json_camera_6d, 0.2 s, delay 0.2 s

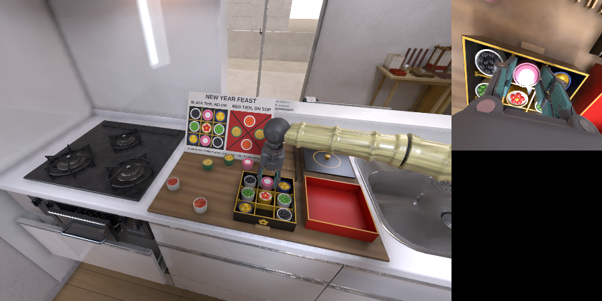R 168 117 802, 0 79 61, 98 13 -17, 48. Base. Camera 654, 0 -79 -61
{"arm": {"position": [0.168, 0.117, 0.802], "rotation": [0.218, -0.600, 0.770, 0.976, 0.135, -0.171], "gripper": 0.048}, "base": [0.000, 0.000, 0.000]}

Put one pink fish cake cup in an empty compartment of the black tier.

{"arm": {"position": [0.167, 0.124, 0.808], "rotation": [0.217, -0.601, 0.769, 0.976, 0.136, -0.170], "gripper": 0.063}, "base": [0.000, 0.000, 0.000]}
